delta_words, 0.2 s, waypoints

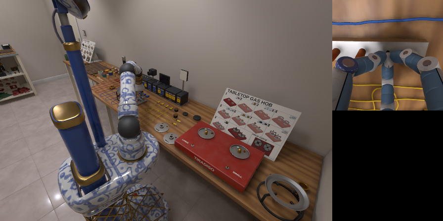R -216 686 1197, 0 100 1, 96 0 29, 7, tips 0 -10 146, 11 6 146, -10 6 146. Base. Camera 731, 1 56 83, 100 -1 0

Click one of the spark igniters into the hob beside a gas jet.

R right 10 up 33 near 9 ccw 3 close 7t500509495i488493493m510494494 B500500500
